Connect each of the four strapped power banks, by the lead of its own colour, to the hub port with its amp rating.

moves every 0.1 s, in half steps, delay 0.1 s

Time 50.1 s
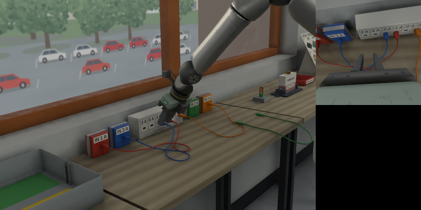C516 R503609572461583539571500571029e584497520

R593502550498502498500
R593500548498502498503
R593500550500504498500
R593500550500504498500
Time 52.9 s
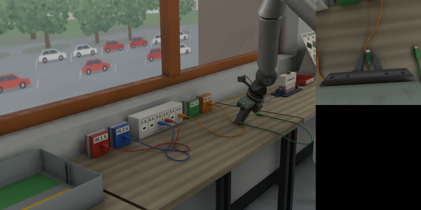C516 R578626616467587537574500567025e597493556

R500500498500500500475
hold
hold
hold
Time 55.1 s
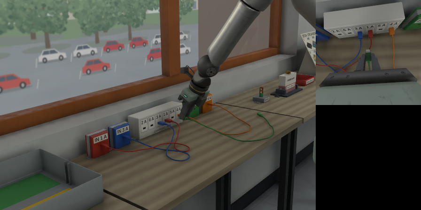C516 R517610587465587535570500572017e592491538

R406504460500498500500
R410508464500496502500
R427524477
R448540495
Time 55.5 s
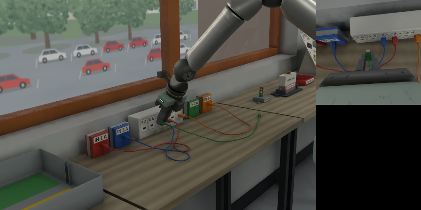C516 R497612578464587534568500573017e584499537

R463534508
R477516515
R489506511
R498502504
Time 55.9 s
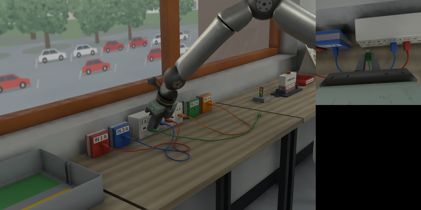C516 R490617580463587534568500573017e578508539

hold
hold
R491500507
R485500515
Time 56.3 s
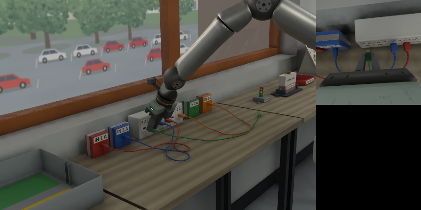C516 R489618580463587534568500574017e577508539

R485500517
R487498513
R485500513
R483500515
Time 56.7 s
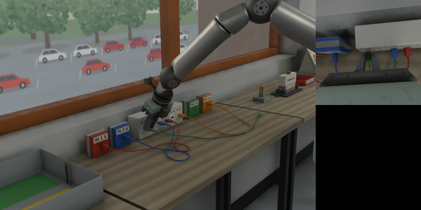C516 R486618583464587533568500573017e576511542

R483500517
R483500515
hold
hold
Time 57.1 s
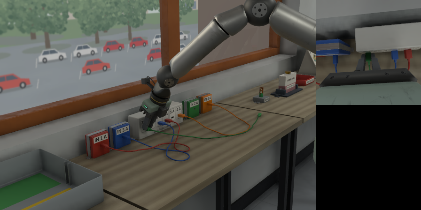C516 R485618584465588532568500573017e576513545

R494500506
R502500498
hold
R504498498
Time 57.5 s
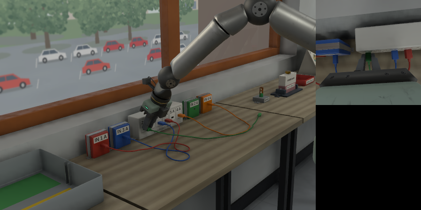C516 R485618584463587534568500574017e576512543

hold
hold
R500500500500500500500
hold
hold
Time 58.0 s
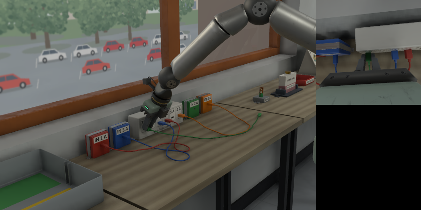C516 R485618584463587534568501574017e576512543

hold
R500500500500500500511
hold
hold
hold
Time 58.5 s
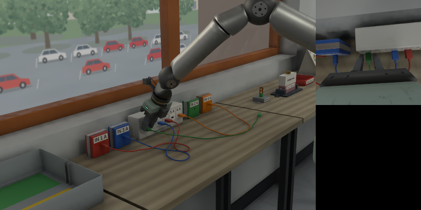C516 R485618584463587534568501574028e576512543

R506490498
R518470499500504498500
R540458509500510498500
R568466527500516500500
